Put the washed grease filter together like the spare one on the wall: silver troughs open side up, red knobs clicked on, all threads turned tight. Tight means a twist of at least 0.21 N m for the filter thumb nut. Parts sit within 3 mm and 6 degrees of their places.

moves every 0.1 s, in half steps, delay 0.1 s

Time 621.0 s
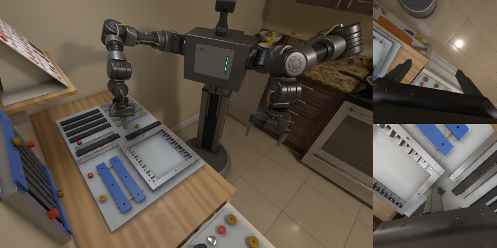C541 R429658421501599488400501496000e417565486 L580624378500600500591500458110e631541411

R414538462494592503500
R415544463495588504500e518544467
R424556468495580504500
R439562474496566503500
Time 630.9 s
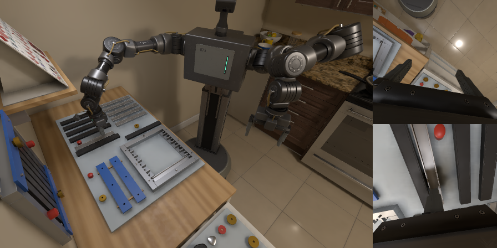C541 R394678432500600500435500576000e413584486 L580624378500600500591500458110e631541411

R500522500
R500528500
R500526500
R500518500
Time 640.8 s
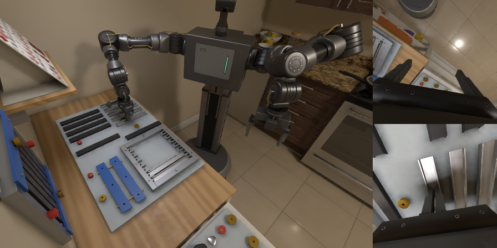C541 R419684470500600500435500576004e397586519 L580624378500600500591500458110e631541411

R501464498
R509446487
R521442473498500499500
R540448447
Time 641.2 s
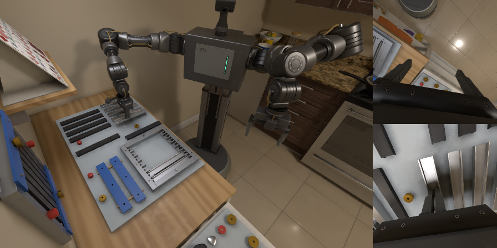C541 R419678469500600500435500576004e397583519 L580624378500600500591500458110e631541411

R554464425497500496500
R565480410497500496500
R569492406496500495500
R570498404495500497500
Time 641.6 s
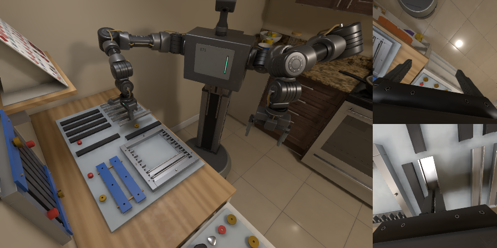C541 R431670453502600498435503576004e402579507 L580624378500600500591500458110e631541411

R569498406495500497500e547498414
R569500406496500495500e553498415
R569500406496500495500
R569500406496500495500
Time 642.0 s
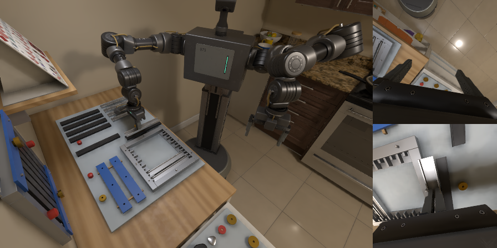C541 R445670434505600495435507576004e412579489 L580624378500600500591500458110e631541411

R568498405493500496500
R567498406493500496500
R569498406495500497500
R569502406495500497500
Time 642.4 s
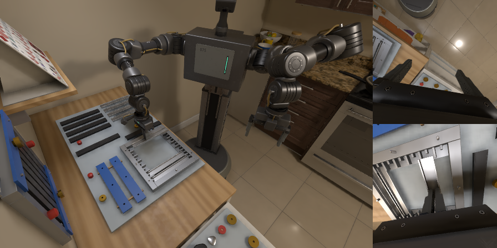C541 R459670415508599491436512576004e424581474 L580624378500600500591500458110e631541411

R568506407496500495500
R559514416495500497500
R547522434495500497500
R528532461
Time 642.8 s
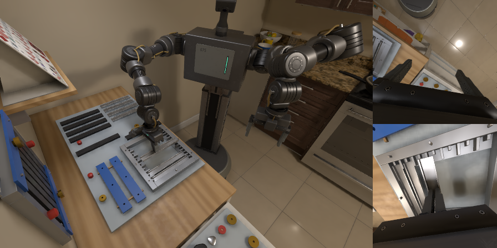C541 R472672397510599489436515575004e442584460 L580625378500600500591500458110e631541411

R512532482
R503522495
hold
hold
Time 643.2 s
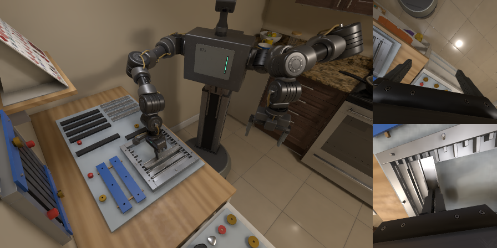C541 R475677393511599488436516575004e449589457 L580624378500600500591500458110e631541411

hold
hold
hold
R497498501
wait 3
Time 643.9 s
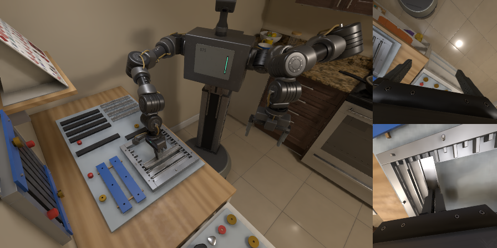C541 R475677393511599487436516575004e448589457 L580624378500600500591500458110e631541411

R502506501
R501510503
R498510504
R495508504
R498510504504500502500
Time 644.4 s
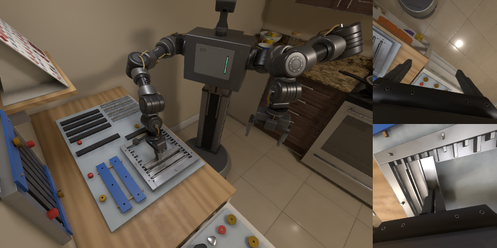C541 R475679393511599487436516575004e448590457 L580625378500600500591500458110e631541411

R499512502508500507500
R500516500514500512500
R500516500516500513500
R502514501514500512500
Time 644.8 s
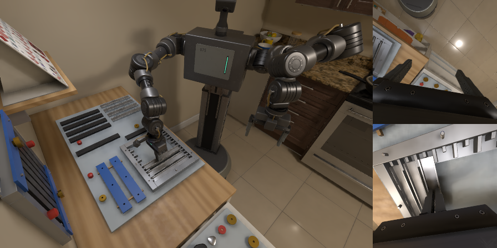C541 R475681393507599492435510576004e454591454 L580624378500600500591500458110e631541411

R500508500509500509500
R500504500504500505500
hold
hold
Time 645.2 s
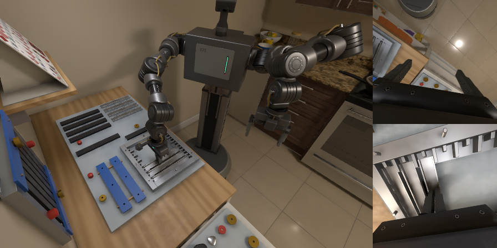C541 R475683393500600500435501576004e464593451 L580625378500600500591500458110e631541411

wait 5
R500502500500500500495
hold
hold
hold
hold
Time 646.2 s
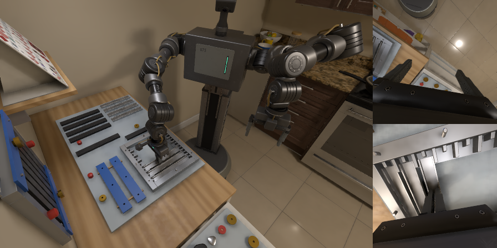C541 R475683393500600500435501576004e465593451 L580624378500600500591500458110e631541411

hold
R500488500
R502470501
R495454509
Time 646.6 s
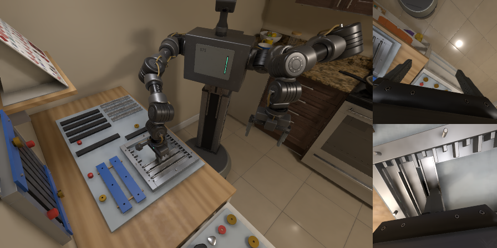C541 R475682393500600500435501576000e465593451 L580625378500600500591500458110e631541411

R483448523
R465454544e420450530
R447466569
R435480587
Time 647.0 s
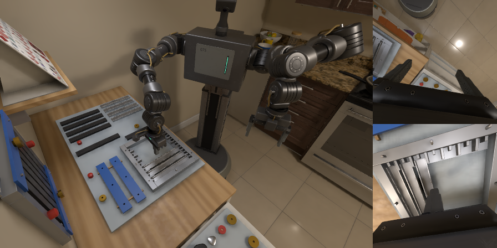C541 R470673399500600499435501576000e455585454 L580625378500600500591500458110e631541411

R431492594
R430498596
R432500595
R430500596
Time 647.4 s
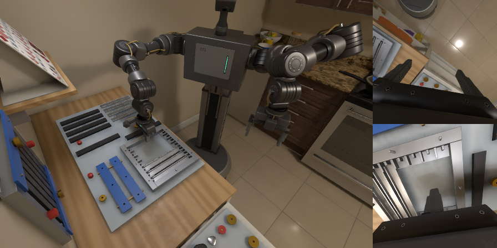C541 R456671418500600499435501576000e432581467 L580624378500600500591500458110e631541411

R430500596e421486582
R430500596e429488585
R429500598
R431500594
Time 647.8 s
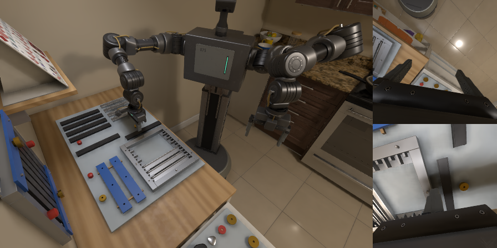C541 R442671437500600499435501576000e415579484 L580625378500600500591500458110e631541411

R430500596
R430500596502500501500
R430498596
R431500594
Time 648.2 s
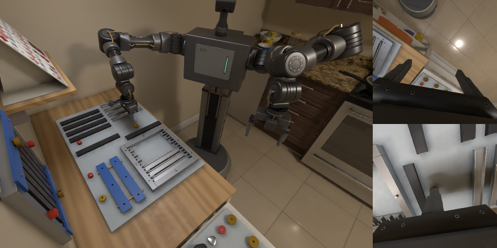C541 R428671457500600500435500576000e403579504 L580624378500600500591500458110e631541411

R431504594e469504608
R436510588e477506597
R443518576
R458526557
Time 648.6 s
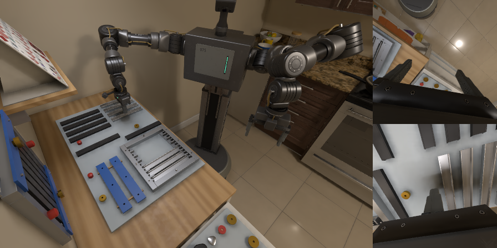C541 R414672475500600500435500576000e396580526 L580624378500600500591500458110e631541411

R475534534
R490526510
R498514504
hold
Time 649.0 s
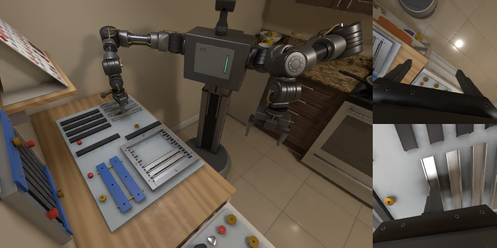C541 R409678481500600500435500576000e395584534 L580624378500600500591500458110e631541411

hold
hold
R501512498
R499522497
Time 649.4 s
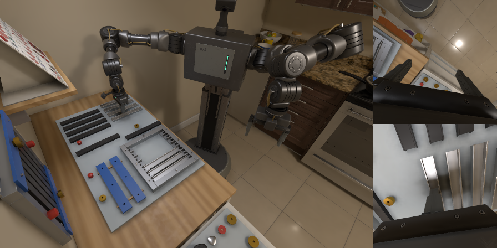C541 R410678481500600500435500576000e395584534 L580624378500600500591500458110e631541411

R498528499
R500524500
R502518501
R502510501500500500510
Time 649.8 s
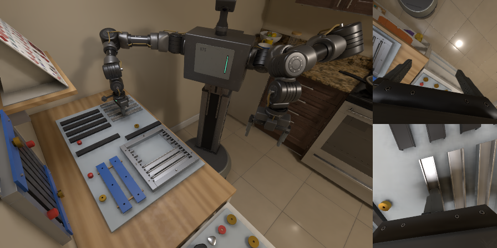C541 R409684481500600500435500576000e395586533 L580624378500600500591500458110e631541411

R500504500500500500509
hold
hold
R500498500
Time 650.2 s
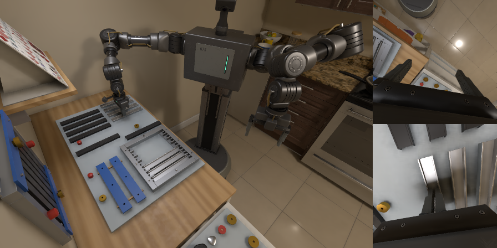C541 R410684481500600500435500576004e395587533 L580624378500600500591500458110e631541411

R500482500
R501462498
R510444485
R523440469498500499500
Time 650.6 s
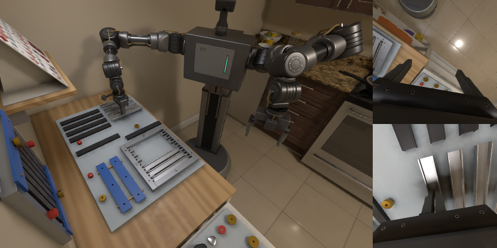C541 R410680481500600500435500576004e395586533 L580624378500600500591500458110e631541411

R543448441e510464448
R559466420497500496500
R568482407497500496500
R571492402496500495500
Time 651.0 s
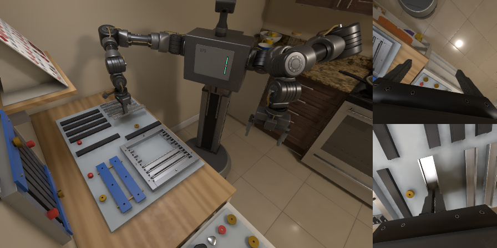C541 R419671468502600498435502576004e397580524 L580624378500600500591500458110e631541411

R572498400496500495500
R571500402496500495500
R574500401496500495500e543498403
R573500403495498497500e547496409
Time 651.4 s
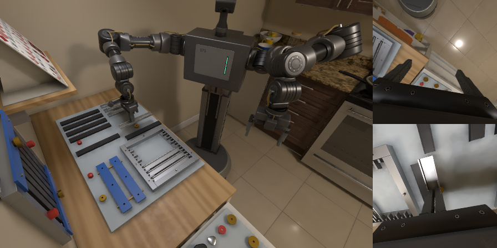C541 R433670448504600496435506576004e403579504 L580624378500600500591500458110e631541411

R572498400493498496500
R572500400
R571498402496500495500
R572500405496500495500
